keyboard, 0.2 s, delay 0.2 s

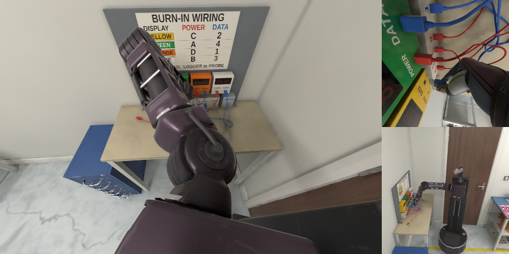R -155 472 567, -81 10 58, 1 99 -15, 3, tips 15 27 105, 13 47 106, 6 38 53, -9 36 47, -18 35 42. Base. Head -78 52. Camera 608, 0 79 61, 100 0 0

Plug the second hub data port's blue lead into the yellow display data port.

> x3 thumb 0 -2 1 index 0 2 1
